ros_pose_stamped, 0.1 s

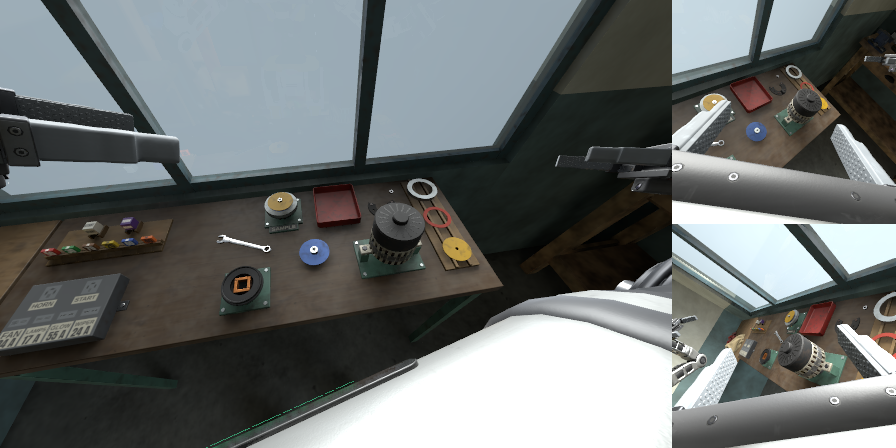R 270 -522 1114, 71 67 -22, 46 -67 -58, 110. L 358 83 1231, 38 -77 -51, -85 -51 15, 110. Base. Head -20 52. Camera 111 -26 1343, 58 -21 -79, -34 -94 0
right_pose: {position: {x: 0.2702, y: -0.5225, z: 1.1138}, orientation: {x: -0.781, y: -0.046, z: -0.476, w: 0.402}}
right_gripper: {position: 0.1100}
left_pose: {position: {x: 0.3577, y: 0.0826, z: 1.2307}, orientation: {x: 0.775, y: -0.397, z: 0.394, w: 0.296}}
left_gripper: {position: 0.1100}
base: {forward: 0.0000, left: 0.0000, turn_left: 0.000}
head: {pan: -0.349, tilt: 0.906}

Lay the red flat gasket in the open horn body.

right_pose: {position: {x: 0.2599, y: -0.5331, z: 1.0873}, orientation: {x: -0.821, y: -0.013, z: -0.424, w: 0.381}}
left_pose: {position: {x: 0.3577, y: 0.0826, z: 1.2306}, orientation: {x: 0.775, y: -0.397, z: 0.394, w: 0.296}}
